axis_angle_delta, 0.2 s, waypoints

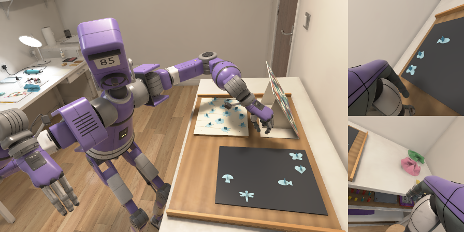R 316 -367 1116, 0 0 -100, 100 0 0, 96, tips 15 -12 123, 21 106 124, 4 106 125, -13 107 122. L 558 340 960, 7 15 -99, -100 -5 -8, 8, tips 15 -30 125, 15 -63 126, 6 -44 74, -10 -40 66. Camera 849 -427 1587, -61 57 -55, 74 66 -13

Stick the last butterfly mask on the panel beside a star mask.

right position: 0.0 0.0 0.0; rotation: 0.94 -0.33 0.11 0.1
left position: 6.0 -0.9 0.0; rotation: 0.19 -0.02 0.98 13.8; gripper: 0.8; thumb: 0.0 0.0 0.0; index: 0.0 0.1 0.0; middle: 0.0 0.0 0.0; ring: 0.0 0.0 0.0
